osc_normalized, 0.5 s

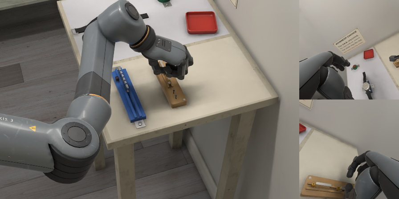R 674 -163 906, 7 -1 -100, 80 -60 6, 4, tips 18 32 108, 25 61 109, 6 44 74, -13 40 67. L 573 99 1173, 0 0 -100, -100 0 0, 96, tips 17 13 122, 29 -106 123, 6 -107 125, -18 -107 121. Base. Camera 163 -846 1798, 36 55 -76, 84 -55 0

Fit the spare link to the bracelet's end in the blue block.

[-0.030, 0.011, -0.177, -0.001, 0.000, -0.016, 0.92, 0.000, 0.000, 0.000, 0.000, 0.000, 0.000, 0.000, 0.000, 0.000, 0.000, 0.000, 0.000, 0.000, 0.000, 0.000, 0.000, 0.000, 0.000, -1.00, 0.000, 0.000, 0.000, 0.000, 0.000, 0.000, 0.000, 0.000, 0.000, 0.000, 0.000, 0.000, 0.000, 0.000, 0.000]
